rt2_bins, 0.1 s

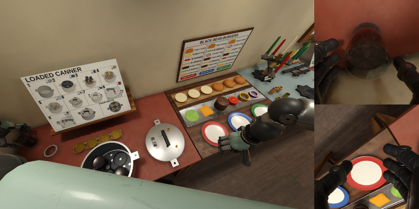R 354 -295 1010, 1 0 -100, 6 100 0, 45, tips 0 -30 145, 23 32 147, 0 32 147, -23 33 147. L 266 847 914, -2 6 -100, -98 -18 0, 81, tips 0 50 145, 23 -49 147, 0 -48 147, -23 -48 147. Base. Camera 127 14 1593, 59 10 -80, 16 -99 0

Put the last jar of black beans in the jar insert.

0 128 128 128 128 128 128 163 128 128 128 128 128 128 128 128 128 128 128 128 128 128 128 128 128 128 99 128 124 128 128 131 128 128 130 128 128 131 128 128 128 128
